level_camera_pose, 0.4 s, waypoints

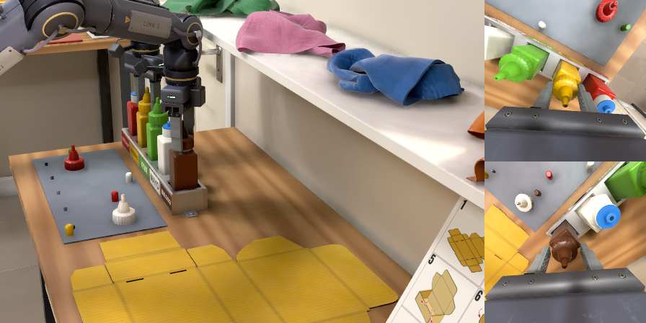R -119 529 1430, 0 100 0, 28 0 96, 56. L -218 532 1675, 0 100 0, -69 0 72, 44. Base. Camera 678, 0 37 93, 100 0 0
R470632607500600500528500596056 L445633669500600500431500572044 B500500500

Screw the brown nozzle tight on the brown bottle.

R470632608500600500511500599035 L445633669500600500446500584035
